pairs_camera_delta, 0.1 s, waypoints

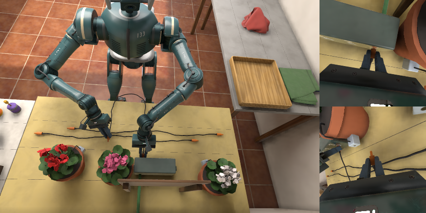R -271 152 920, 33 81 48, -92 16 35, 13. L -85 245 896, -10 83 55, -99 -6 -9, 13. Base. Camera 966, 12 -45 -88

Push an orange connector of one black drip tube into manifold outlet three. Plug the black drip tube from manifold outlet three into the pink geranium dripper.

R: position x=+0 y=+0 z=+0 rotation rx=+0.2 ry=-0.1 rz=+0.3 grip=-13 | L: position x=+1 y=+11 z=-5 rotation rx=-0.8 ry=-0.3 rz=-0.6 grip=-13 | base forward=+0 left=+0 turn_left=+0.0
